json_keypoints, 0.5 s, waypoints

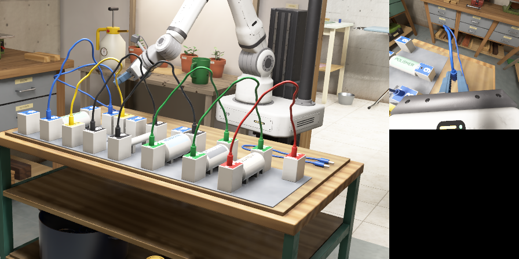R 579 -213 1022, 33 -73 -60, -84 -52 17, 13. Base. Camera 1876 1263 1424, -73 -63 -28, -66 75 6
{"arm": {"points": [540.0, -125.6, 1094.7, 593.0, -204.3, 1019.5, 565.4, -221.6, 1025.3]}, "base": [0.0, 0.0, 0.000]}

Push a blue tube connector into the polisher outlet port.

{"arm": {"points": [598.8, -147.9, 1059.7, 693.1, -203.7, 1009.8, 681.6, -220.1, 1010.3]}, "base": [-0.2, 0.0, 0.000]}
